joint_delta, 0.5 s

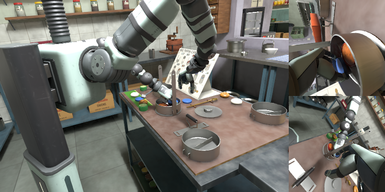R joints 164 43 -16 116 -5 -38 -96, 407 -307 977, 1 1 -100, 37 93 1, 38, tips 12 4 104, 13 73 105, 6 36 62, -8 34 55. L joints 97 -6 48 79 3 9 -118, 524 -169 836, 61 -14 -78, 24 97 2, 35, tips 13 -5 105, 13 -68 105, 5 -38 52, -8 -36 47. Torso joints 721. Base. Camera -303 -647 1268, 72 59 -37, 60 -79 -9

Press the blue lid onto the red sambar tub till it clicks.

R498496500494503491503501t500500500i500500500m500500500r500500500 L543525531551535505521502t500501500i500499500m500500501r500500500 B500500500
